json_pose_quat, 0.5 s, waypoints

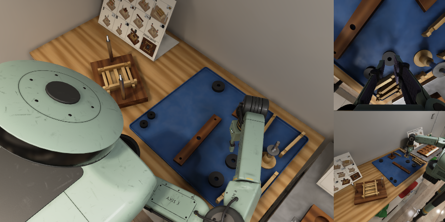R 604 -184 101, 0 0 -100, 76 -65 0, 23. Base. Camera 54 -348 1046, 42 39 -82, 70 -71 2
{"arm": {"position": [0.604, -0.184, 0.101], "rotation": [0.001, 0.909, 0.417, 0.000], "gripper": 0.023}, "base": [0.000, 0.000, 0.000]}

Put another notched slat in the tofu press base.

{"arm": {"position": [0.605, -0.294, 0.094], "rotation": [0.002, 0.992, 0.124, 0.001]}}
